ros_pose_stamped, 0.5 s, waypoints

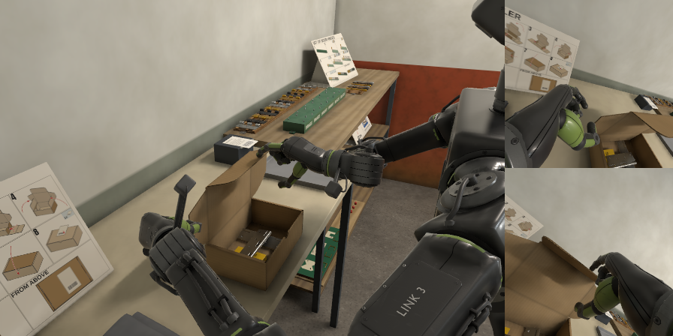R 459 -21 230, 76 -9 -65, 65 0 76, 49, tips 15 4 123, 15 91 123, 6 44 73, -10 40 65, -22 39 57. L 545 221 201, 12 -87 -48, -99 -14 1, 17, tips 17 -24 106, 17 -69 107, 6 -43 75, -10 -40 66, -22 -39 60. Base. Camera 113 716 638, 42 -79 -44, -88 -47 -2
right_pose: {position: {x: 0.4585, y: -0.0212, z: 0.2298}, orientation: {x: 0.654, y: 0.630, z: 0.267, w: 0.323}}
right_gripper: {position: 0.0486}
right_thumb: {thumb_x: 0.0154, thumb_y: 0.0041, thumb_z: 0.1229}
right_index: {index_x: 0.0151, index_y: 0.0915, index_z: 0.1233}
right_middle: {middle_x: 0.0059, middle_y: 0.0439, middle_z: 0.0728}
right_ring: {ring_x: -0.0098, ring_y: 0.0402, ring_z: 0.0646}
right_little: {little_x: -0.0216, little_y: 0.0394, little_z: 0.0565}
left_pose: {position: {x: 0.5452, y: 0.2205, z: 0.2010}, orientation: {x: 0.651, y: -0.561, z: 0.385, w: 0.337}}
left_gripper: {position: 0.0172}
left_thumb: {thumb_x: 0.0172, thumb_y: -0.0241, thumb_z: 0.1059}
left_index: {index_x: 0.0172, index_y: -0.0694, index_z: 0.1073}
left_middle: {middle_x: 0.0060, middle_y: -0.0432, middle_z: 0.0746}
left_ring: {ring_x: -0.0098, ring_y: -0.0399, ring_z: 0.0660}
left_little: {little_x: -0.0215, little_y: -0.0386, little_z: 0.0595}
base: {forward: 0.0000, left: 0.0000, turn_left: 0.000}

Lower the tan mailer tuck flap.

right_pose: {position: {x: 0.4481, y: -0.0855, z: 0.1731}, orientation: {x: 0.688, y: 0.708, z: 0.119, w: 0.104}}
right_gripper: {position: 0.0467}
right_thumb: {thumb_x: 0.0153, thumb_y: 0.0038, thumb_z: 0.1232}
right_index: {index_x: 0.0153, index_y: 0.0880, index_z: 0.1247}
right_middle: {middle_x: 0.0060, middle_y: 0.0439, middle_z: 0.0742}
right_ring: {ring_x: -0.0098, ring_y: 0.0403, ring_z: 0.0651}
right_little: {little_x: -0.0217, little_y: 0.0394, little_z: 0.0589}
left_pose: {position: {x: 0.5452, y: 0.2191, z: 0.2014}, orientation: {x: 0.651, y: -0.561, z: 0.384, w: 0.337}}
left_gripper: {position: 0.0175}
left_thumb: {thumb_x: 0.0174, thumb_y: -0.0240, thumb_z: 0.1061}
left_index: {index_x: 0.0171, index_y: -0.0699, index_z: 0.1072}
left_middle: {middle_x: 0.0060, middle_y: -0.0432, middle_z: 0.0749}
left_ring: {ring_x: -0.0099, ring_y: -0.0403, ring_z: 0.0658}
left_little: {little_x: -0.0214, little_y: -0.0386, little_z: 0.0596}
base: {forward: 0.0000, left: 0.0001, turn_left: 0.000}
